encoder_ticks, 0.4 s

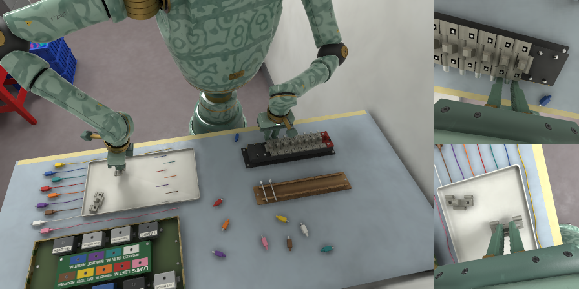R joints 74 88 -120 122 -154 76 -42, 219 -475 57, -8 -28 -96, -95 30 -1, 11. L joints 41 19 -72 105 81 -121 -81, 338 48 50, 0 1 -100, -27 -96 -1, 17. Torso joints 384. Base. Camera 699 -335 769, -48 23 -84, 43 90 0
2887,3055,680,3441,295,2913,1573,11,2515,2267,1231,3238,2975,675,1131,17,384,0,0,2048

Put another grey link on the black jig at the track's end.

2922,2990,779,3498,418,3101,1868,0,2522,2269,1229,3251,2991,661,1148,17,384,0,0,2048
